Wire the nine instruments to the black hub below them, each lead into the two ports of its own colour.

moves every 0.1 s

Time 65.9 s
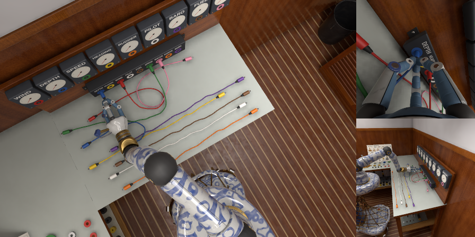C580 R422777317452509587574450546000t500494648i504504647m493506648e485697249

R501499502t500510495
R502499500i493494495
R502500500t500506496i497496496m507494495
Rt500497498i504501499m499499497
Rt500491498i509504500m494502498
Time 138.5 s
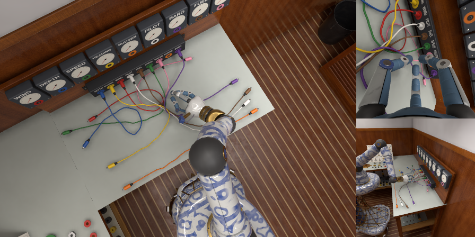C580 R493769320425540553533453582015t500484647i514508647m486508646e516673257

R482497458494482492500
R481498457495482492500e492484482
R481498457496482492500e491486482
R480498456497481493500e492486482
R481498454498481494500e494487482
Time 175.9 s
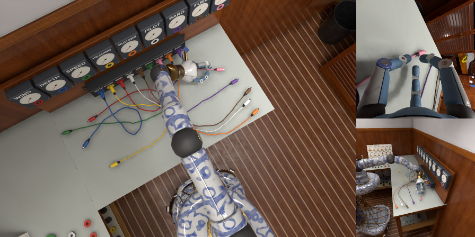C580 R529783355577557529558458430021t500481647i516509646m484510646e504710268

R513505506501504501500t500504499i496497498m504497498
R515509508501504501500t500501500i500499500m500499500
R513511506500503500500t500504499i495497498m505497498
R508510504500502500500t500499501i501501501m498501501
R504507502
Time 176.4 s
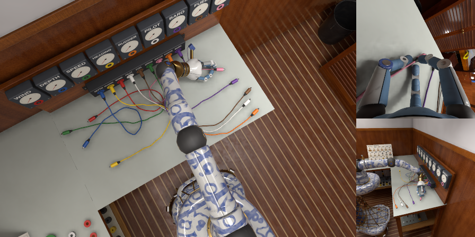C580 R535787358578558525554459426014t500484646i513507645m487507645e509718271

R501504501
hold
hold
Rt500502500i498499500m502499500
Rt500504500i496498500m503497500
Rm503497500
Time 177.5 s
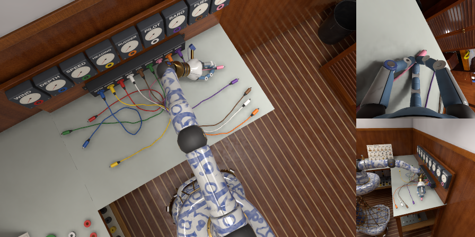C580 R535788358578558525554459426004t500491647i508504647m490506647e509719271

Rt500505500i495498500m505497500
Rt500506500i495497500m506496499
Rt500507499i494497499m507495498
Ri495497498m504497497
Rt500517490i481488486m521487486
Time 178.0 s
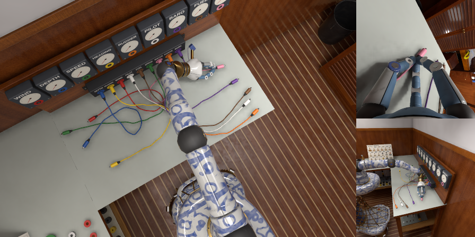C580 R535788358578558525554459426000t500493649i505504649m492506649e509719271

Rt500525483i471482475m531481475
R501499499t500525484
R501496499t500520488i477485483m525484482
R500492500t500516491i482488488m520487487
R500487500t500512494i488491492m514490491
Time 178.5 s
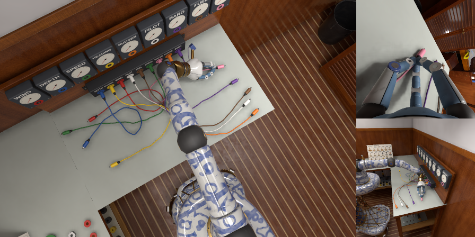C580 R535786358578558525554459426000t500494648i503503648m493505648e509717271

R500484500t500510495i491493494m511492493
R500488500i490493494m512492493
R500495500t500511494i489492492m513491492
R500499500t500512494i488491492m515490491
Rt500513493i487491491m516490490
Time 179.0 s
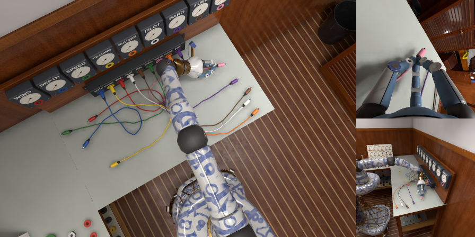C580 R535782358578558525554459426000t500493648i504503648m493505649e509714271

Rt500514492i485490490m517489489
Rt500515492i484490489m518489488
R501499500501498499500t500516491i483489488m519488487
R501497500501496498500
R502494501501492497500t500514492i485490490m517489489
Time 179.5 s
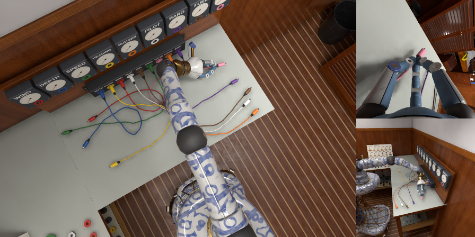C580 R535782358578556527555459427000t500493648i504503648m493505649e508712270

R503492502502489495500t500513493i487491491m515490490e488478489
R503490503503486494500t500512494i488492492m514491491
R504489503503484494500t500511494i489492493m513491492
R505488503504482494500m512492493
R505488502504482495500t500510495i490493494
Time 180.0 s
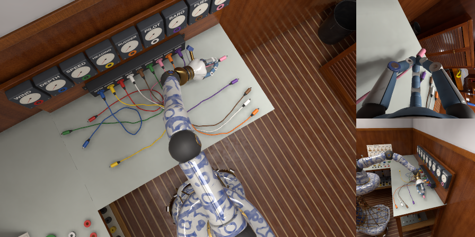C580 R537776361573547550568456441000t500493648i504503648m493505649e502699264

R504488503504482495500
R505488503504482495500i491494494m511493493
R505487504504482496500e479495482
R505486504504482497500e476501481
R506486504503482497500e479504484
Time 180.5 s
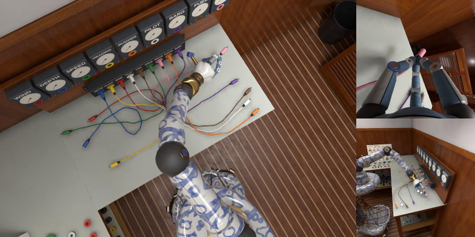C580 R539770363556537574580454463000t500493648i504503648m493505649e492694255

R507486503502482497500m512492493e496493493
R508487503502482498500m511493494e520477505
R506487505502481500500e538466511
R505485507501480500500
R505483507500480500500t500511494i489493493m513492492
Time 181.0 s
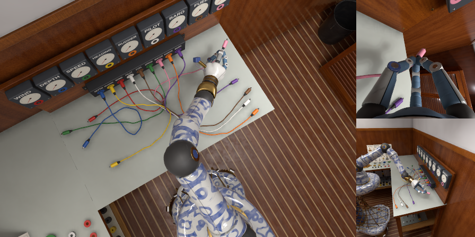C580 R542763366530534589587452488000t500493648i504503648m493505649e502683256

R505482508500480501500t500512494i488492492m514491491
R505481508499480501500t500513493i487491491m516490490
R506479509498480501500t500515492i485490490m517489489
R507478509498479501500i484489489m518489488
R508476510497479500500
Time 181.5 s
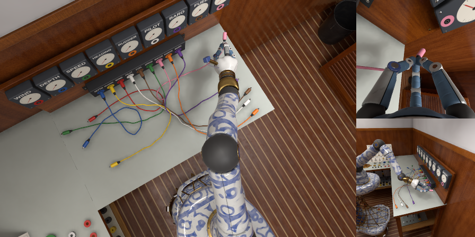C580 R544754369499536593586453519000t500493648i503503648m493505648e527671258

R508474511497480500500e547487497
R509470513496480499500e544490496
R509468514496480499500e541495497
R510468517496481499500e535502501
R507470519496482499500
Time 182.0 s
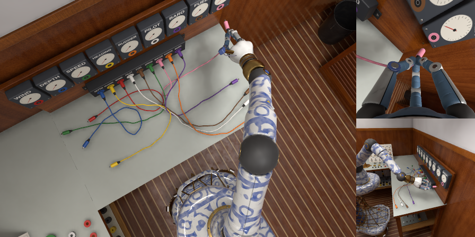C580 R548740376469543585574454550000t500493648i503503648m493505648e548667257

R502479519496484498500
R499488517496487498500t500514493i486491491m516490490
R497495513497491499500t500511495i490493494m512492493
R497498509498494499500t500509496i492494495m511493494
R497499504
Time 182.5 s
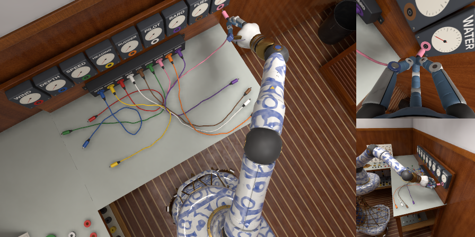C580 R548734383455550574561456566000t500493649i504503648m493505649e552676263

hold
hold
hold
hold
R500500502
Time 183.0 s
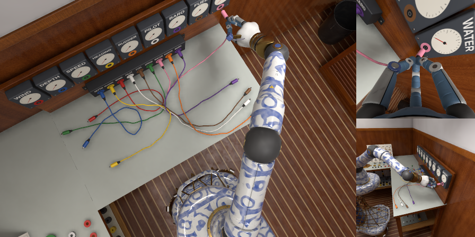C580 R547734383454550574560456567000t500493649i504503648m493505649e552676263

R500500503
R500501504
R500500503501499500500
R499499503
R499499503
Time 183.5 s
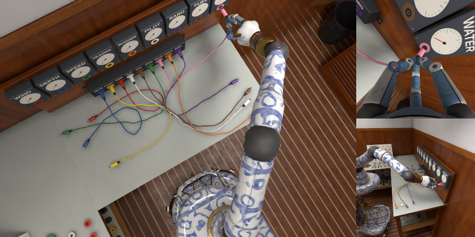C580 R547734385454549574560456567000t500493649i504503648m493505649e552678265

R498500503
R498500503
R498500503
R498499503
Rt500510495i491493494
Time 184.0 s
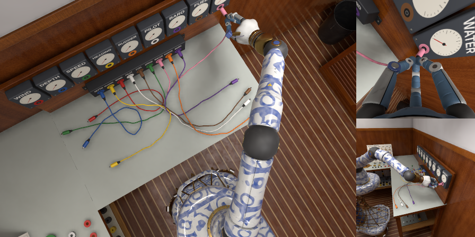C580 R546734386454549574560456567000t500493649i504503648m493505649e552679266

Rt500511494i489493493m513492492
Rt500512493i488492492m514491491
Rt500514493i487491491m516490490
R499500502501500501500t500518490i481488486m521487485
R498501501507501504500t500530479i467480468m535479468
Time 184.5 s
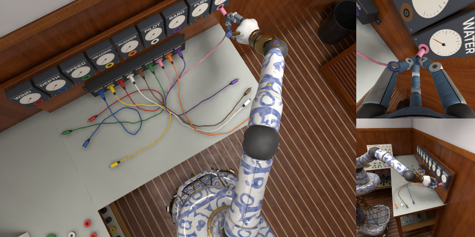C580 R546734386454549574560456567000t500493648i503503648m493505649e552679266

R498503501514502508500t500541464i458474445m545473444
R497504501517502509500t500542463i457474443m545473442
R497504502518502510500t500539468i459475450m543474450
R496504503518502510500t500535472i462477457m540476456
R496504504517502509500t500534473i462477458m540477458
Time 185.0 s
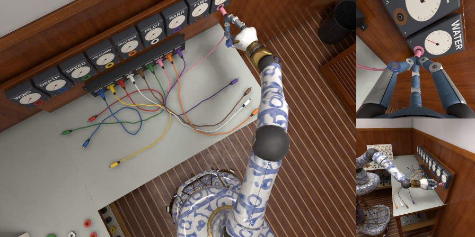C580 R546735386451520585569449551000t500495647i503503647m494504648e559680265

R495504505511502506500t500535472i462477456m540477456
R495502506505501503500i461476455m541476455
R494500507t500536471i461476454m541476454
R493500509t500537470i460476453m542476452
R492499510t500537469i460475451m542476451
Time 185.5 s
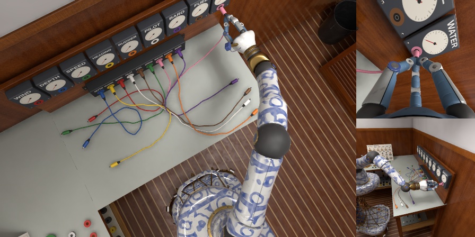C580 R546736387452509588573448545000t500495647i503503647m494504648e561684267

R491500510t500538468i459475450m543475450
Ri459475449m543475449
Rt500539466i459475447m544475447
Ri458474446m544475446
Rt500539465i458474445m544475445
Rt500540464i458474443m545474443
R494500505t500540463i457474442m545474442
R496500502t500541463m545474441
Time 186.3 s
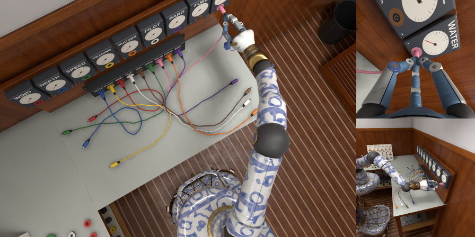C580 R545736388453509588573448545000t500495647i503503647m494504648e560684267

R497500500
R498499498t500540464m545474442
R498499499t500531475i465478461m537478460
R498499500t500509491i488491487m515491486
R499500500t500492499i508503499m495503498
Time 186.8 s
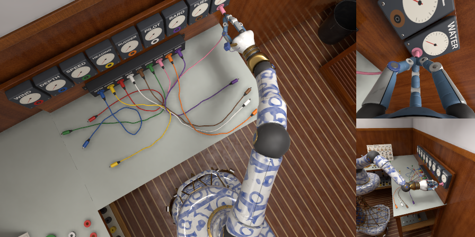C580 R545735387452509587573448545000t500494647i503503647m493503647e560684267

Rt500489500i511505500m492505499
Rt500489501m492506500
hold
Rt500499500i502501500m497501500
Rt500502500m500500501
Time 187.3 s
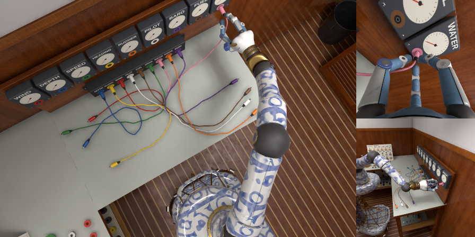C580 R545736387452508587573448545018t500482647i514508647m485509646e561684267

R501497497m501499500
R503494494m502499500
R507490487500501500500
R509490480499503499500
R510495473498506499500
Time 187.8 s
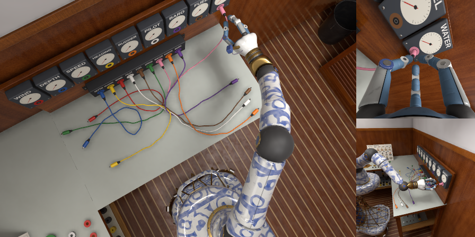C580 R547732382454509588574448544015t500484647i513508646m486508646e561678263

R511503467496510499500
R511512462494514498500
R510518459493517498500
R509522458493519498500
R510524459493519498500
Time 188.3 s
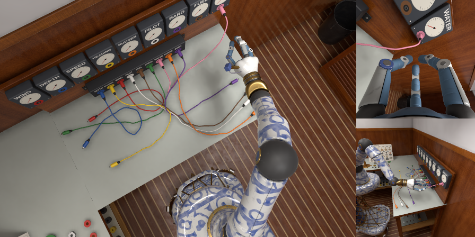C580 R553739363478518596582450529015t500484647i513508646m487508646e555664252

R509525459492519499500
R508526459492519500500
R508527459492520500500
R507527461492520501500
R507527461492520501500
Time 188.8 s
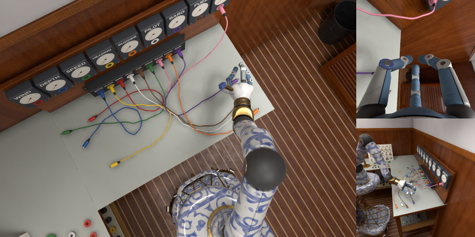C580 R558752342510531594588452507015t500484647i513508646m487508646e546659248

R508527460492519501500
R508528460492520502500
R508528461493520503500
R508527461493520503500
R508526461493520503500
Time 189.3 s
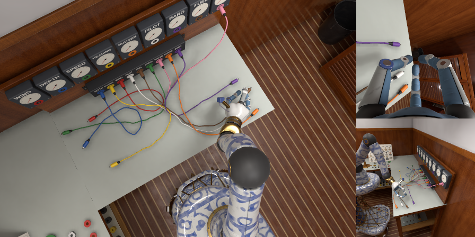C580 R563767321538544581588455483015t500484647i513508646m487508646e538660249

R509527460493520504500
R508526462494519505500
R508524464495518505500
R507521468495516504500
R506516477496512503500
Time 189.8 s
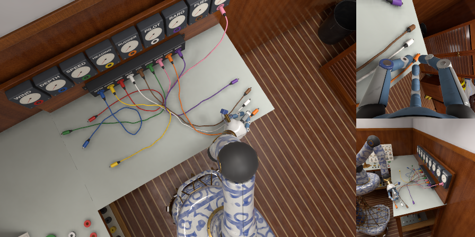C580 R568779301557555561582459460015t500484647i513508646m487508646e533664253

R503510485497508502500
R501505493
hold
R500500500500501500500
hold
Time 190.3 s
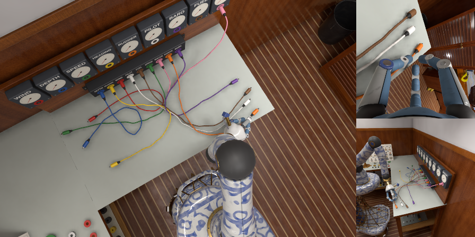C580 R569782297561557555580459455015t500484647i513508646m487508646e532665254

hold
R505502506500499500500
R511506511
R513510513
R511512512
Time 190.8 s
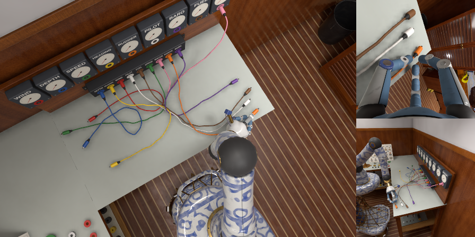C580 R572785301560557556580459456015t500484647i513508646m487508646e534667256

R507510507
R503507503
R501504500
hold
hold
Rt500501501i498499501m501499501
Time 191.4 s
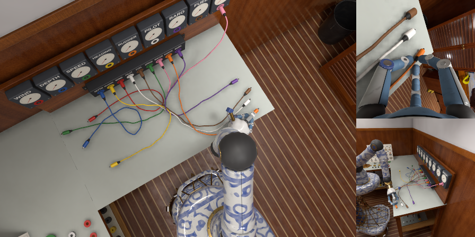C580 R574788303560557556580459456014t500486646i513508646m487508646e534670259

Rt500503501i497498501m503498501
Rt500503501i496498500m503497500
Rt500504501i495497500m504497500
Rt500504501i495497500m504496500
Rt500505500i495497500m505497500
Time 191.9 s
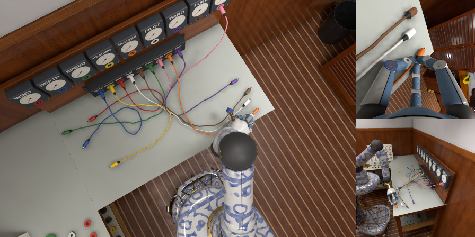C580 R574788302560557556580459456004t500491647i509505647m491506647e535671259

Rt500506499i495497499m506496499
Rt500507499i494497499m506495499
Rt500508499i494496499m503497498
Rt500504498m504496497
Rt500521488i477486483m525484482
